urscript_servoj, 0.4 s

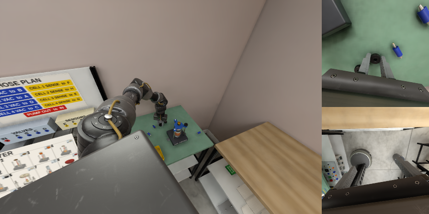R joints -21 130 23 112 -71 32 133, 421 -472 1320, 0 0 -100, 0 -100 0, 110. L joints 68 58 -114 62 -46 8 -37, 449 599 876, 0 0 -100, -68 73 0, 27. Torso joints 929. Head 56 41. Camera 97 70 1634, 42 63 -65, 83 -56 0
servoj([-0.3672, 2.2651, 0.4038, 1.9534, -1.2475, 0.5658, 2.3189]) # right
rq_move(0) # right
servoj([1.1783, 1.0087, -1.9917, 1.0788, -0.8012, 0.1401, -0.6478]) # left
rq_move(193) # left
set_torso([0.929])
set_head([0.9793, 0.7126])

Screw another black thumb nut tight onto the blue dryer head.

servoj([1.1942, 1.0250, -1.9825, 1.1057, -0.8214, 0.1268, -0.6223]) # left
rq_move(255) # left
